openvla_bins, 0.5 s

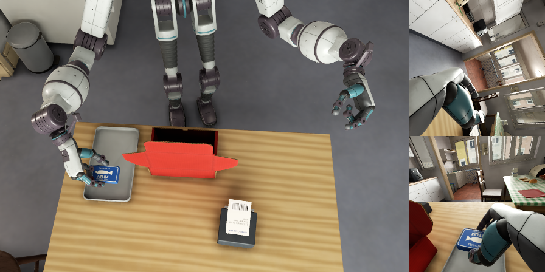R -356 128 1276, 62 37 69, -7 90 -42, 33, tips 21 22 153, 22 97 155, 9 55 82. L 429 -55 1128, -71 62 -34, -65 -76 -2, 22, tips 21 -28 153, 23 -88 154, 9 -54 93. Camera 1295, 1 -41 -91

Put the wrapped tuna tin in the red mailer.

191 57 119 126 137 142 40 128 128 128 128 128 128 128 129 126 128 128 128 128 128 128 49 128 128 128 128 128 128 128 128 128
